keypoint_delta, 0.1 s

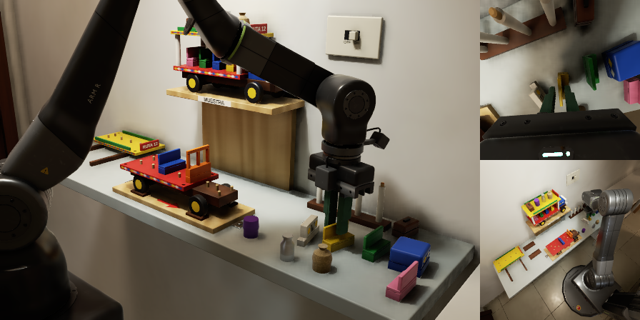R 173 383 791, -1 100 0, 58 0 -81, 18. Base. Camera 1222, 0 32 95, 100 -1 0

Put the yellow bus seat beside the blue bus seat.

R500506500500501500500501500 B500500500
